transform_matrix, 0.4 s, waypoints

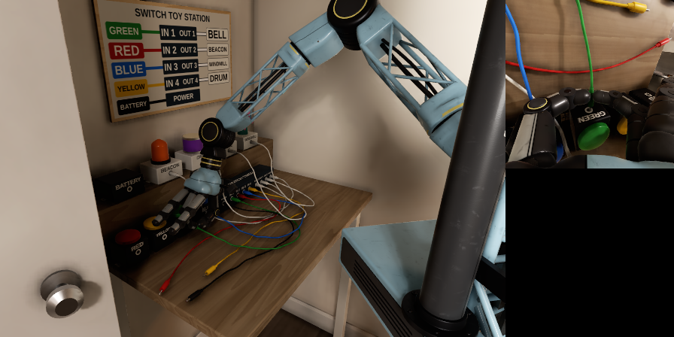R 492 517 35, -27 27 -92, -65 66 38, 2, tips 0 -11 158, 30 123 159, 0 15 160, -30 126 156. Base. Camera -346 504 528, 92 -17 -35, -18 -98 0
matrix: -0.716 -0.645 -0.267 0.492 -0.698 0.663 0.270 0.517 0.003 0.380 -0.925 0.035; gripper: 0.002; thumb: 0.000 -0.011 0.158; index: 0.030 0.123 0.159; middle: 0.000 0.015 0.160; ring: -0.030 0.126 0.156
base: 0.000 0.000 0.000

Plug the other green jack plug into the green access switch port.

matrix: -0.718 -0.645 -0.263 0.498 -0.696 0.663 0.274 0.522 -0.003 0.380 -0.925 0.036; gripper: 0.000; thumb: 0.000 0.012 0.139; index: 0.030 0.126 0.155; middle: 0.000 -0.022 0.131; ring: -0.030 0.126 0.155
